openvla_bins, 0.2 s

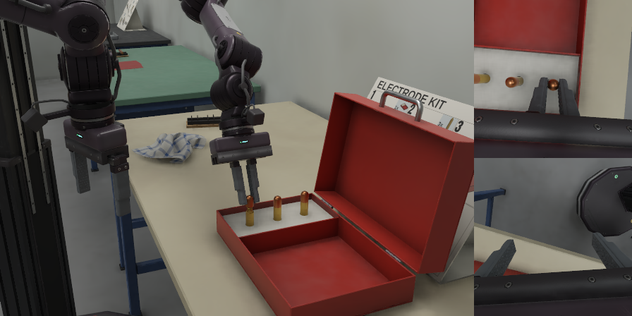R -216 60 813, 1 93 36, -70 -24 67, 110. L 23 77 984, 16 99 -5, -94 14 -33, 15. Base. Camera 1333, -1 -94 -35

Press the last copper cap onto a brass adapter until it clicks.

128 128 128 128 128 128 255 128 129 129 128 128 128 0 128 128 128
